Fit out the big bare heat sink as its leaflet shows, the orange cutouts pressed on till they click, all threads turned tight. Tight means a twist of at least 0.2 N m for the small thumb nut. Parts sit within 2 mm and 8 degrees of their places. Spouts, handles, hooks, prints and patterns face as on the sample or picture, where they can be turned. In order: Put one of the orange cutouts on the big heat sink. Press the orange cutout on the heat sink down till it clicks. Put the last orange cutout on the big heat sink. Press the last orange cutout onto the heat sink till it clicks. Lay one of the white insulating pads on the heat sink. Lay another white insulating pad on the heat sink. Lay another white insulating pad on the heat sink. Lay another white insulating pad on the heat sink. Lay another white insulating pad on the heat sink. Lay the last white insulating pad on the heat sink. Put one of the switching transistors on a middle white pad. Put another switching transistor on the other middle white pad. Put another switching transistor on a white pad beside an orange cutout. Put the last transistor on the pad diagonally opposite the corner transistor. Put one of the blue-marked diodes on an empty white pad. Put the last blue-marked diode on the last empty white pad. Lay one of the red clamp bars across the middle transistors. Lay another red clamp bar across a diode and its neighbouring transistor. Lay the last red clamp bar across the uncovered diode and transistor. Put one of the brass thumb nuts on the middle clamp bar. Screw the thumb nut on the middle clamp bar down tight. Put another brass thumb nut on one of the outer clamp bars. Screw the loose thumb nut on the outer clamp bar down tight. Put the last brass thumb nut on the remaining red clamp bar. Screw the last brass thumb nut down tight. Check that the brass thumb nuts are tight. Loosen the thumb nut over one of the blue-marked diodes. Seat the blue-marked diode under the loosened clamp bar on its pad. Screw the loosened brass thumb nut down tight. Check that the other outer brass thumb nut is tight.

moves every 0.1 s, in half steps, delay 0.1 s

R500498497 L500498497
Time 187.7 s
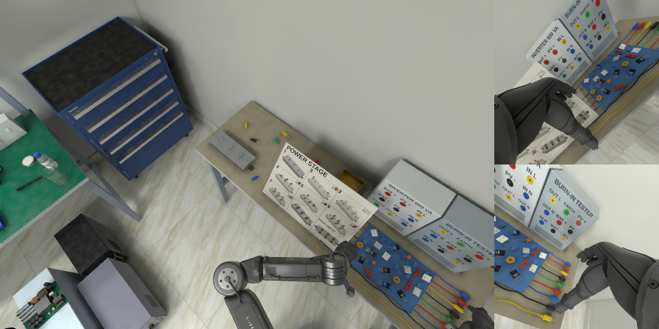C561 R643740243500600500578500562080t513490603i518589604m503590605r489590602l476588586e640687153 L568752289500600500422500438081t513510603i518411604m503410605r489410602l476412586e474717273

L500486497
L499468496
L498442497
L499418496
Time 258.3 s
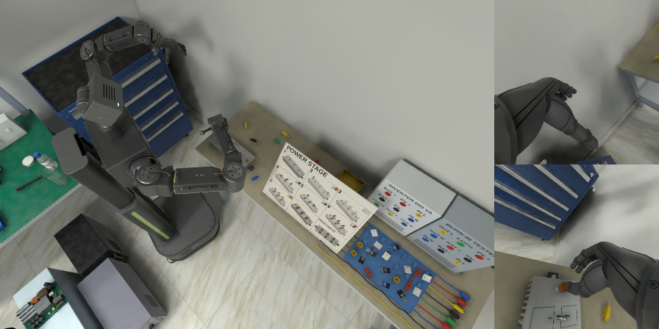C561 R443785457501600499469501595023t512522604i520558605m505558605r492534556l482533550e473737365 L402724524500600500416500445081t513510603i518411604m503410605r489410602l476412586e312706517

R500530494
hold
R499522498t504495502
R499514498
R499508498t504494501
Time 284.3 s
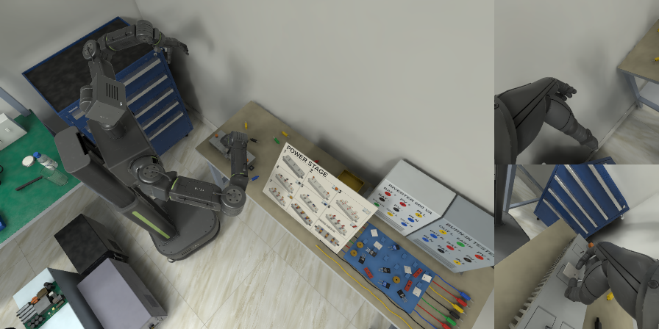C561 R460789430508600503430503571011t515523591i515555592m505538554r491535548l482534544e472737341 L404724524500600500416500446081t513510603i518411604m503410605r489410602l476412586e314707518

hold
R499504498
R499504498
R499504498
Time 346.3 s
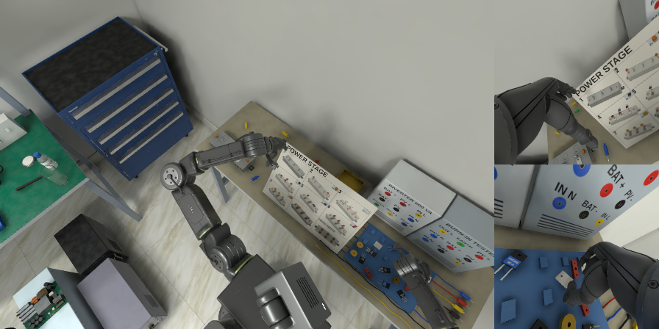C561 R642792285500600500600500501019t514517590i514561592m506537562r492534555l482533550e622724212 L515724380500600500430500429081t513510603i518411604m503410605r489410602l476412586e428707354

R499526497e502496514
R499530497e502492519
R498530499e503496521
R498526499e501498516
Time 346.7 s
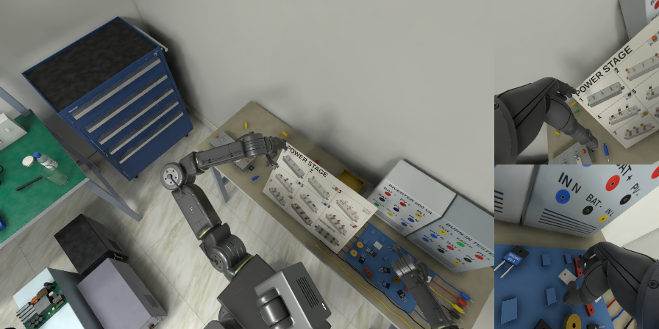C561 R642796285500600500600500500019t514517590i514561592m506537562r492534555l482533550e622723214 L515724380500600500430500429081t513510603i518411604m503410605r489410602l476412586e428707354

R499520497e501500512
R499514497t499502501i500497500e500500509
Rt500505500i501495500
Ri501495500
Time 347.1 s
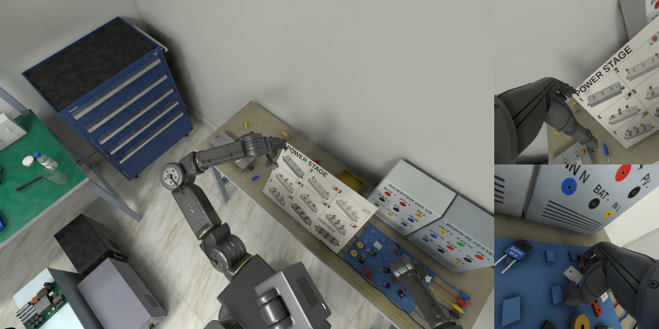C561 R642800285500600500600500501018t514518590i514561592m506537562r492534555l482533550e622723216 L515724380500600499430500429081t513510603i518411604m503410605r489410602l476412586e428707354

Ri501495500
R500500500t500502500i500495500
Rt500502500i500495500
Rt500499500i500498499
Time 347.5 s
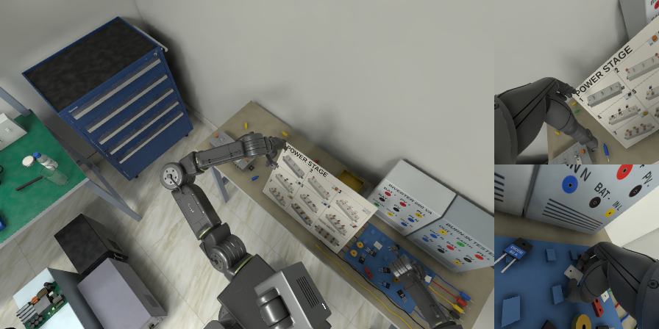C561 R642800285500600500600500501011t514522590i515555592m506537562r492534555l482533550e622723216 L515724380500600499430500429081t513510603i518411604m503410605r489410602l476412586e428707354

Rt501502499i501497498m500500498r500500498l500500498
Rm500500497
Rt501505498i501495498r500500497
Rm500500497l501500498
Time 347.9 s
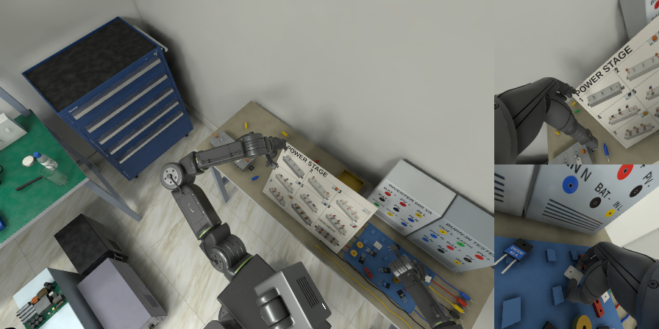C561 R642800285500600500600500501011t514522591i515554592m506537561r492534554l482533549e622723216 L515724380500600499430500429081t513510603i518411604m503410605r489410602l476412586e428707354

Rt500504498r500500498
R499500497m500500497r500500498l500500498
hold
R499498497m500500497r500500498l500501498
R499496497
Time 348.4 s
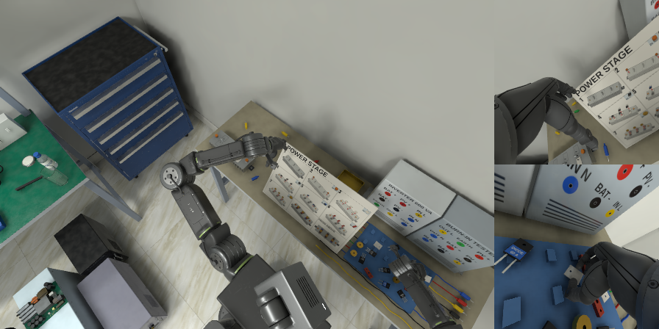C561 R642800285500600500600500501011t514522591i515555592m506537556r492534551l482533546e622723216 L515724380500600499430500429081t513510603i518411604m503410605r489410602l476412586e428707354

R499494497
R499488497r500501499l500501499
R499480497
R498466499
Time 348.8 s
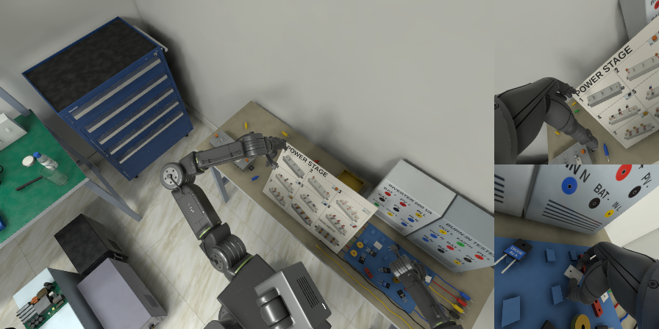C561 R642799285500600500600500501010t514523590i515555592m506537554r492534549l482534544e622723216 L515724380500600499430500429081t513510603i518411604m503410605r489410602l476412586e428707354

R498450499e499472493
R496434498r499501499e497454492
R495422493500496500500e495450482
R483420480500486500500e493458461
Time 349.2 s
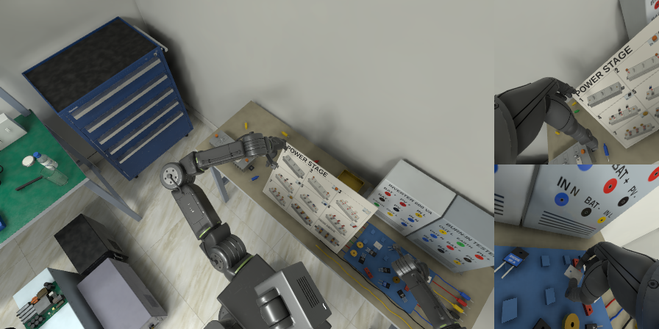C561 R642792285500600500600500501010t514523590i515555592m506537554r492535549l482535544e622719214 L515724380500600500430500429081t513510603i518411604m503410605r489410602l476412586e428707354

R468424466500474500500
R449430446500462500500
R434432430500456500500
R424434420500452500500
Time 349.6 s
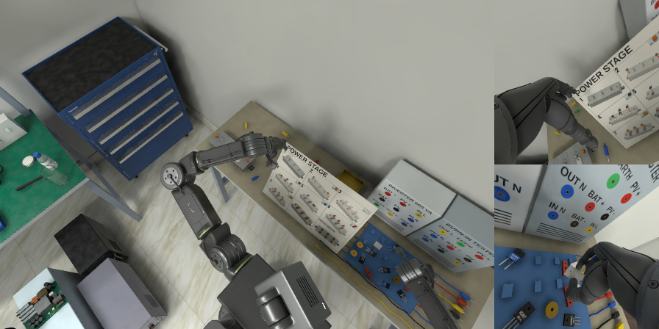C561 R638779281500600500599500513010t514523590i515555592m506537554r491536548l482535544e620713204 L515724380500600499430499429081t513510603i518411604m503410605r489410602l476412586e428707354

R423438422500454500500
R432446431499464502500
R446458447499476502500
R468474466
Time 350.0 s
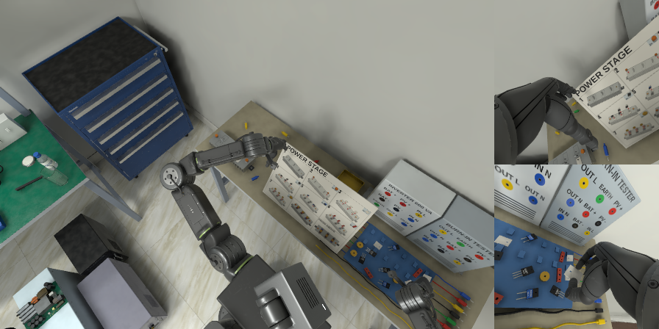C561 R625768268501600501592499538010t514523590i515555592m506537554r491535548l482535544e613716183 L514724380500600499430500429081t513510603i518411604m503410605r489410602l476412586e428707354

hold
hold
hold
hold
